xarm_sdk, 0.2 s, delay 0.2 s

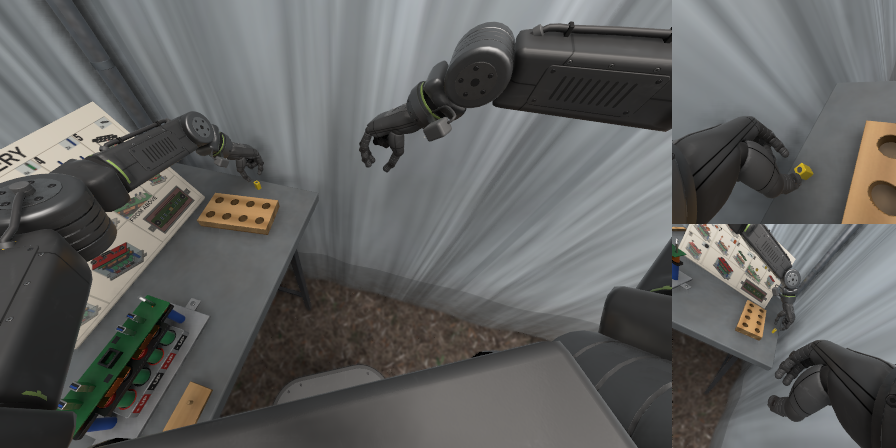R 464 -164 226, 0 1 -100, 71 71 1, 21, tips 13 23 104, 20 56 105, 5 57 105, -8 34 55, -18 33 50. L 690 120 53, 0 0 -100, -61 79 0, 14, tips 13 -20 104, 13 -58 105, 5 -37 62, -8 -34 55, -18 -33 50. Base. Camera 126 -16 508, 59 -11 -80, -19 -98 0
right.set_servo_cartesian([463.9, -163.8, 226.0, 179.7, -0.3, 135.1])
right.set_gripper_position(223)
right.move_thumb(12.5, 22.7, 103.8)
right.move_index(20.2, 56.3, 104.9)
right.move_middle(4.8, 56.6, 105.0)
right.move_ring(-8.0, 34.2, 55.4)
right.move_little(-17.6, 32.6, 49.8)
left.set_servo_cartesian([690.0, 120.1, 53.4, 180.0, -0.2, -142.3])
left.set_gripper_position(150)
left.move_thumb(12.7, -20.3, 104.4)
left.move_index(12.9, -57.7, 105.1)
left.move_middle(5.3, -36.5, 62.4)
left.move_ring(-8.2, -34.0, 55.4)
left.move_little(-18.0, -32.9, 50.2)
base.move(0.0, 0.0, 0.0)

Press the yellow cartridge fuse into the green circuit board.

right.set_servo_cartesian([464.0, -163.8, 225.9, 179.7, -0.3, 135.1])
right.set_gripper_position(220)
right.move_thumb(12.7, 22.5, 103.8)
right.move_index(20.2, 55.6, 104.9)
right.move_middle(4.8, 56.1, 105.0)
right.move_ring(-8.0, 34.3, 54.7)
right.move_little(-18.3, 33.5, 49.5)
left.set_servo_cartesian([690.0, 120.2, 32.1, 180.0, -0.2, -142.3])
left.set_gripper_position(151)
left.move_thumb(12.8, -20.2, 104.4)
left.move_index(12.8, -57.4, 105.2)
left.move_middle(5.0, -36.3, 62.8)
left.move_ring(-7.8, -34.0, 55.2)
left.move_little(-17.9, -33.0, 50.1)
base.move(0.0, 0.1, 0.0)
